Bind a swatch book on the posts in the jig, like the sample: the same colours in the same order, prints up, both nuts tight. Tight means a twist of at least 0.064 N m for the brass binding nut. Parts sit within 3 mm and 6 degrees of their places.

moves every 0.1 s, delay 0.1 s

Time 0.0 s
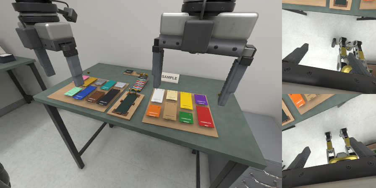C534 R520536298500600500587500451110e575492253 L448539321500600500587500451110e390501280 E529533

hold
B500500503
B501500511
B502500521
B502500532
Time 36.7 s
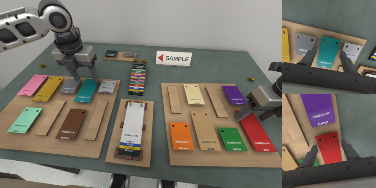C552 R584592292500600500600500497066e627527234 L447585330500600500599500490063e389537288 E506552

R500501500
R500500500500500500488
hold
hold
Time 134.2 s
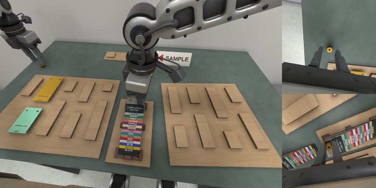C552 R499581304500600500456500410017e565499291 L383588364500600500598500479034e393535292 E506552

R500501500499552500500
R500501500499552500500e491486494
R500501500500553500500 L500501500
R500501500500553499500 L501506499
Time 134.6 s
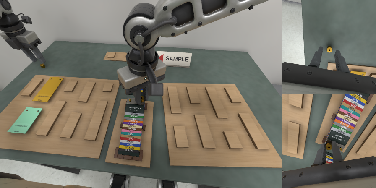C552 R499581304499600500408499460017e562495290 L383589364500600500598500479034e393535292 E506552

R500501500500552499500 L502511497500499500500
R500501500500552500500 L501511498
R500501500500553500500 L500510499
R500501500500553500500 L500508500
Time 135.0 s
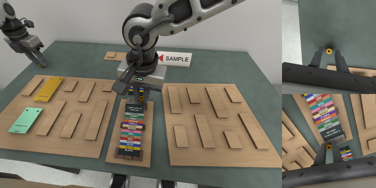C552 R499581304499600500407499537017e558489286 L383593363500600500598500480034e392537291 E506552

R500501500500552500500 L500506500
R500501500499552500500e482485488
R500501500499549500500 L500501501
R501501500500530499500
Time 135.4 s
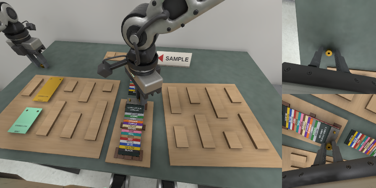C552 R499581304499600500461500592017e552482282 L383595363500600500598500480034e392538291 E506552

R501501500500510499500
L500500500
R501501500500500500510 L500500500500500500479
R501501500500500500506
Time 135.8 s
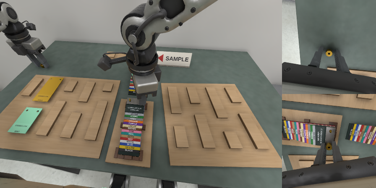C552 R499581304500600500478500598019e549480280 L383595363500600500598500480034e392538292 E506552

hold
hold
R499500500500496500500 L500499500
R499500500500477500500 L500493500500500500495
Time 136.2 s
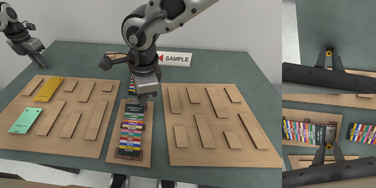C552 R499581304500600500478500598023e549480280 L383595363500600500598500480017e392538292 E506552

R500500500500456500500 L500484500
R500500500500447500500 L501470499
R500500500500446500500 L504460497
R500500500500446500500 L514464488
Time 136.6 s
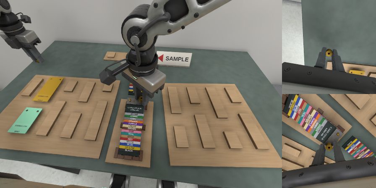C552 R499582303500600499424500565023e554484283 L383585363500600500598500480017e391535291 E506552

R500500501501446500500 L526474477500499500500e479491479
R500500500501446500500 L534486469499498499500
R500500500500446500500 L538494465499498499500
R500500500500446500500 L540498465
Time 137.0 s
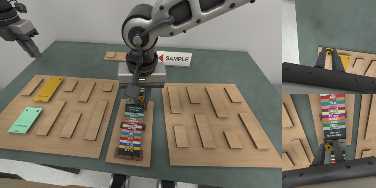C552 R499581304500600500401500488023e560491288 L395575353500600501598500482017e384531283 E506552

R500500500500446500500 L540498465499499499500
R500500500500446500500 L540498465499498499500
R500500500500446500500e506512505 L540499465
R500500500500446500500 L540499465499498499500
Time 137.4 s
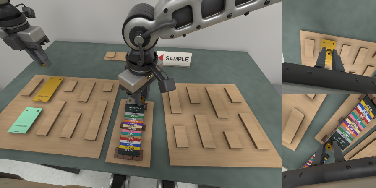C552 R499581304500600500441500419023e564498291 L412574337500600501599500484017e378532275 E506552

R500500500500446500500 L539498465
R500501500500446500500 L538498467499498500500
R500501500500446500500e504510503 L536499470
R500500500500446500500 L527499477e501497504
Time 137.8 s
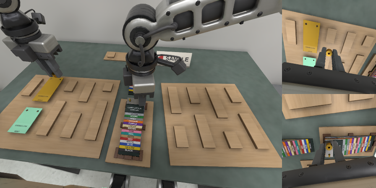C552 R499581304500600500519500402023e566504293 L429573322499600501599501487017e377532273 E506552

R500499500500446500500 L517499485500499499500
R500500500500446500500 L509500493
R500501500500446500500e502508502
R500500500500445500500
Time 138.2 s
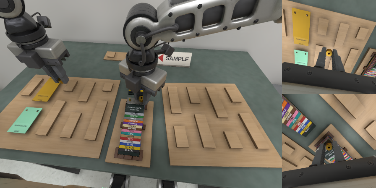C552 R499581304500600500585500447023e568508294 L435573317500600500599500488017e378531274 E506552

R500500500500445500500
R500500500500446500500
R500500500500446500500
R500500500500446500500e501504501
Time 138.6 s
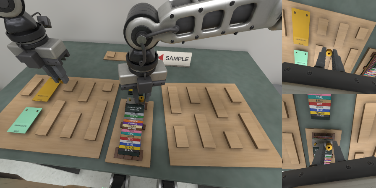C552 R499581304500600500597500526023e569512295 L435572317500600500599500488017e378531274 E506552

R500500500500446500500
R500500500500446500500
R500500500500449500500
R500500500500468500500
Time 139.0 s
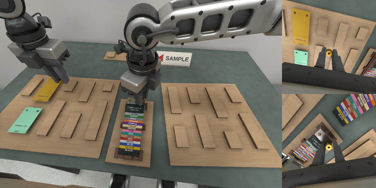C552 R499581304500600499539501592023e570516296 L435573317500600500599500487017e378531274 E506552

hold
hold
hold
R500500500500500500490
hold
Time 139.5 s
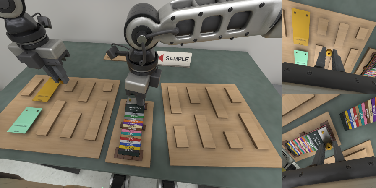C552 R499581304500600500530501595023e570516296 L435573317500600500599500488017e378531275 E506552

hold
hold
R500500500500512500495
R500500500500534500500
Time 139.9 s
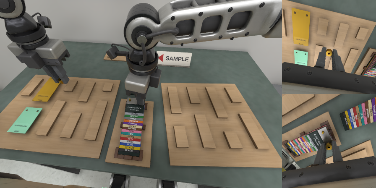C552 R499581304500600500532500595017e570516296 L435573317500600500599500488017e378531275 E506552

R500500500500549500500e498490498
R500500500500553499500
R500500500500554499500
R500500500500555500500
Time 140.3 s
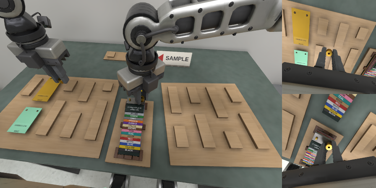C552 R499581304500600500591500541017e569512295 L435573317500600500599500488017e378531275 E506552

R500501500500554500500
R500500500500554500500
R500500500500554500500e497490498
R500500500500554500500
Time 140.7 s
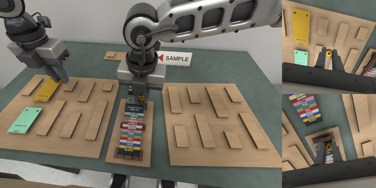C552 R499581304500600500596500471017e568510295 L435573317500600500599500488017e378531275 E506552

R500500500500554500500
R500500500499554500500e497490497
R500500500499554500500
R500500500500555500500
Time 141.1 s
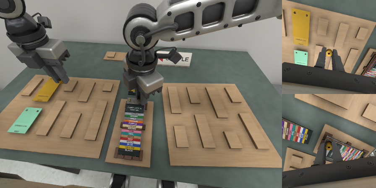C552 R499581304500600499544500410017e567506294 L435573317500600500599500487017e378531274 E506552

R500500500500555500500
R500500500500554500500e495487496
R500500500500554500500
R500500500499554500500
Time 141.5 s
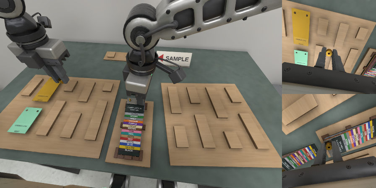C552 R499582304499600500454500411017e565500292 L435573317500600500599500488017e378531275 E506552

R500500500499554500500e492487494
R500500500500554499500
R500500500500554499500
R500501500500554500500
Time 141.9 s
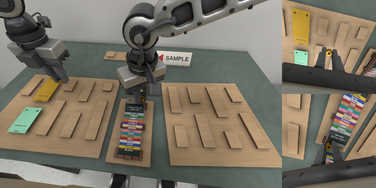C552 R499581304500600500407500463017e562495290 L435573317500600500599500488017e378531275 E506552

R500500500500554500500
R500500500500554500500
R500500500500554500500
R500500500500554500500e484484490
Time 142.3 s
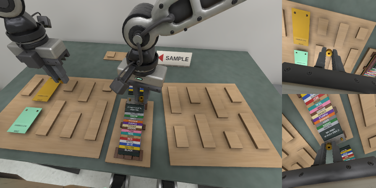C552 R499581304499600500410499543017e558489286 L435572317500600500599500488017e378531275 E506552

R500500500499554500500
R500500500499554500500
R500500500500542500510
R500500500500520499506
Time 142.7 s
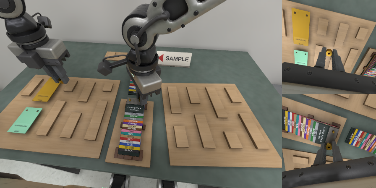C552 R499581304499600500468500595017e552483282 L435573317500600500599500488017e378531275 E506552

hold
hold
R500500500500487500500
R500500500500466501500
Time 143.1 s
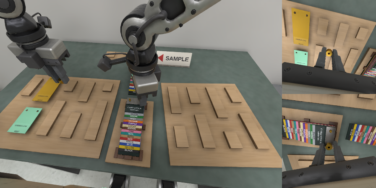C552 R499581304500600500475500597023e550481281 L435573317500600500599500488017e378531275 E506552

R500501500500451501500
R500500500500446500500
R500500500501446500500
R500500500501446500500
